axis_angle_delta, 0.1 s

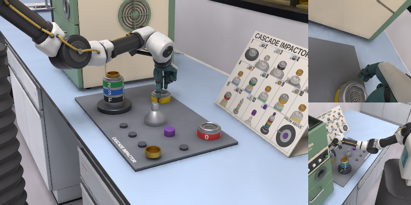R 601 -358 51, 0 0 -100, 92 39 0, 86, tips 15 -4 124, 24 97 126, 6 97 125, -10 40 66, -21 39 60. Base. Camera -551 -1095 581, 77 51 -39, 56 -83 0

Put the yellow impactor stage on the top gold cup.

position: 0.0 -0.1 -1.4; rotation: -0.70 -0.38 0.60 0.3; gripper: 8.7; thumb: 0.0 0.0 0.0; index: 0.0 0.0 0.0; middle: 0.0 0.0 0.0; ring: 0.0 0.0 0.0; little: 0.0 0.0 0.0
